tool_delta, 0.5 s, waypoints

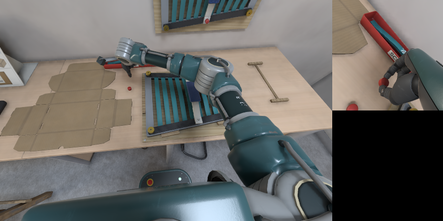R -200 490 510, 0 100 0, -38 0 93, 5, tips 15 33 124, 15 62 125, 7 44 63, -10 42 56, -22 42 51. Base. Head -6 60. Camera 534, 0 87 49, 100 0 0

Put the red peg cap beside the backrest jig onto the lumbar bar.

R375452444500500462495t502514495i502487496m500500500r499500500l500500500 B500500500
